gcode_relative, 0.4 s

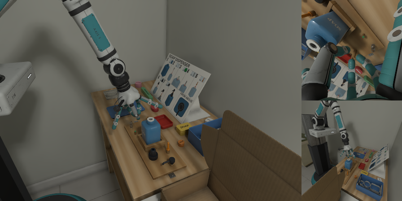R 586 37 131, 31 0 -95, -1 100 -1, 23, tips 0 -19 146, 112 -37 129, 11 15 146, -12 16 146, -113 -36 130. Camera 473 -716 633, 20 85 -49, 97 -24 -2

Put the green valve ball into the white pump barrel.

G91 G1 X-7.8 Y9.6 Z-45.4 A-9.2 B14.7 C5.9 S20.0
M100 (thumb) 0.0 1.7 0.6
M100 (middle) -0.9 -1.4 0.8
M100 (ring) 1.4 -1.4 0.7
M100 (little) -0.4 -0.3 -1.5
